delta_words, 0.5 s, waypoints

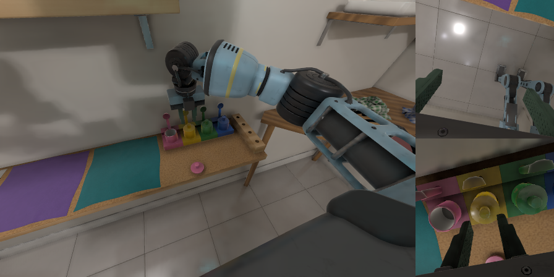R -73 323 415, -5 99 10, 95 1 32, 34. L -401 202 -10, 0 100 0, 94 0 35, 110. Base. Head -20 46. Camera 441, 0 72 70, 100 0 0

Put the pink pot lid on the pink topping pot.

R right 30 down 28 near 122 tipaway 0 L right 0 B500500500
